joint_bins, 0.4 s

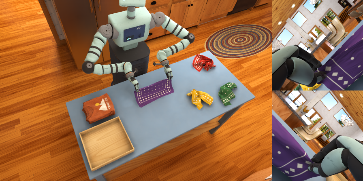R joints 62 58 -83 129 23 -98 131, 483 -149 944, 52 1 -86, 85 2 52, 0, tips 13 30 105, 17 42 105, 5 41 106. L joints 58 55 -78 129 24 -103 130, 479 140 945, 52 1 -85, -85 -1 -52, 0, tips 14 -34 103, 17 -46 104, 4 -47 104. Torso joints 276. Base. Camera 1184 -519 2098, -50 26 -82, 42 91 3

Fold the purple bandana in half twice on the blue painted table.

112 122 116 130 99 112 144 0 128 128 128 128 128 128 128 128 128 113 122 114 130 98 116 142 0 128 128 128 128 128 128 128 128 128 128 128 128 128
